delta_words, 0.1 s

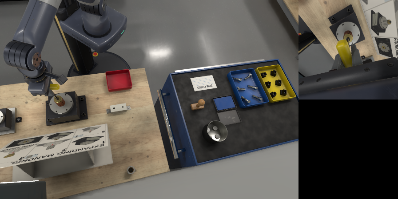R -286 696 303, -1 100 0, 5 0 -100, 17. Base. Camera 936, 13 92 38, 99 -14 0

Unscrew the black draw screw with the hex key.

R right 1 down 1 ccw 26 tipright 1 close 17 B500500500
